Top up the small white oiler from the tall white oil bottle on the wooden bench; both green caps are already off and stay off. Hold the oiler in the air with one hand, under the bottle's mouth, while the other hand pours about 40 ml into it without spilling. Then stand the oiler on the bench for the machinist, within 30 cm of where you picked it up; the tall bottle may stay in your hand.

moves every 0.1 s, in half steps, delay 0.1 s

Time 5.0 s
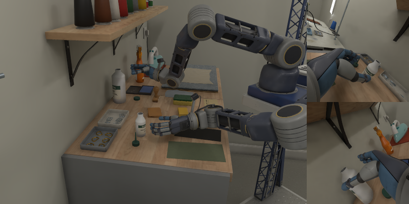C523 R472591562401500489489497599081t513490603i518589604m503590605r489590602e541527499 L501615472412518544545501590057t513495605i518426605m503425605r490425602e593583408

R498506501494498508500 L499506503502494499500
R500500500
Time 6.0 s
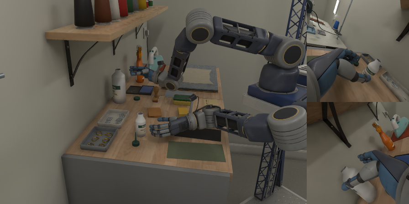C523 R472592562401495488488500599081t513490603i518589604m503590605r489590602e540530501 L501616472410518541541500591057t513495605i518426605m503425605r490425602e592586411

R502496499
hold
R500498500 L502498499
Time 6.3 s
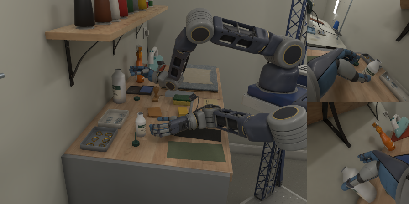C523 R472592562401495488488500599081t513490603i518589604m503590605r489590602e540530501 L501616472410518541541500591057t513495605i518426605m503425605r490425602e592585411

R492498501 L492498503500504500500
R480500498 L481498507500508500500
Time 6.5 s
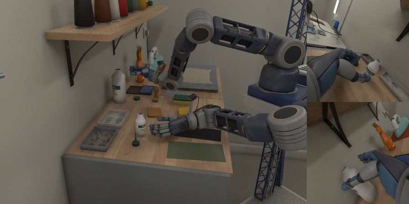C523 R471592562401495488488500599081t513490603i518589604m503590605r489590602e540530501 L500616473411518541542500591057t513495605i518426605m503425605r490425602e592585411

R465506497 L468498511501512502500
R456512496 L459498516501518502500
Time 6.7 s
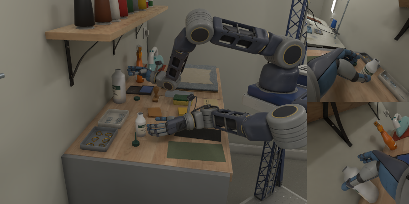C523 R468592562401495488488500599081t513490603i518589604m503590605r489590602e540530501 L497616474412518544545500589057t513495605i518426605m503425605r490425602e591584411

R456518496 L457500521500520500500
R458522495 L457506523500518500500e478470522
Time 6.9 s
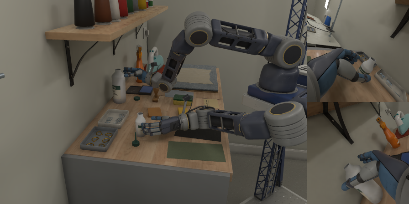C523 R463594561401495488488500599081t513490603i518589604m503590605r489590602e539533502 L492616476416517551552500586057t513495605i518426605m503425605r490425602e590583412

R465532495 L460512524498518501500e474468530
R472536497 L464512525498518501500e477472531
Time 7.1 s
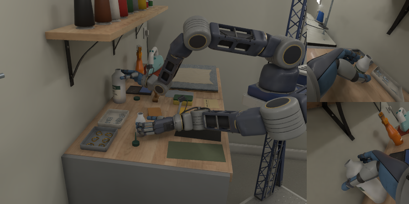C523 R458597561401495488488500599081t513490603i518589604m503590605r489590602e538537503 L487617479419517557557500582057t513495605i518426605m503425605r490425602e588580415

R480536498 L471512525500516500500e479480532
R489532499 L478512522500512500500e486492528
